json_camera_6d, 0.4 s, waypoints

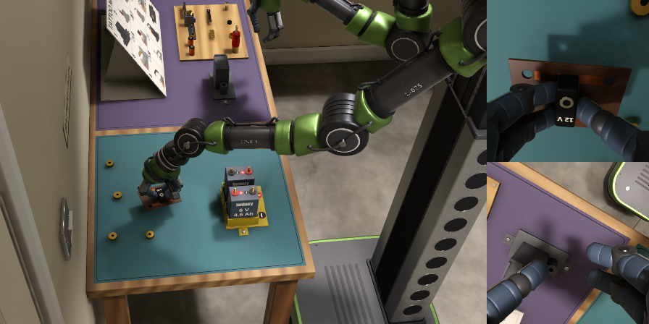R 55 -368 1874, -6 67 74, 68 58 -46, 30, tips 0 -24 146, 12 23 147, -12 23 146. L -210 77 1656, -15 51 85, -91 27 -32, 10, tips 0 13 144, 12 -15 146, -12 -14 146. Base. Camera 1365, 6 -66 -75
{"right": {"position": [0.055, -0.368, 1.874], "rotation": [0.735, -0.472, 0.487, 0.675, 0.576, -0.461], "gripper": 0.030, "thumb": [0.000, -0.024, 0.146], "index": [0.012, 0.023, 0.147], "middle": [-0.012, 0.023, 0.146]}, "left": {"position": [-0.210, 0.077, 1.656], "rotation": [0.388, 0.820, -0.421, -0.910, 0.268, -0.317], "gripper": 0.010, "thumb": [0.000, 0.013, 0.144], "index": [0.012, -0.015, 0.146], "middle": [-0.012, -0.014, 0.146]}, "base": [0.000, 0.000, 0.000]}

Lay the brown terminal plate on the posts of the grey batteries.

{"right": {"position": [0.056, -0.368, 1.874], "rotation": [0.735, -0.471, 0.488, 0.675, 0.577, -0.460], "gripper": 0.030, "thumb": [0.000, -0.025, 0.146], "index": [0.012, 0.023, 0.147], "middle": [-0.012, 0.023, 0.147]}, "left": {"position": [-0.147, 0.040, 1.619], "rotation": [0.728, 0.630, -0.271, -0.660, 0.537, -0.525], "gripper": 0.000, "thumb": [0.000, -0.006, 0.135], "index": [0.012, -0.001, 0.140], "middle": [-0.012, 0.002, 0.140]}, "base": [0.000, 0.000, 0.000]}
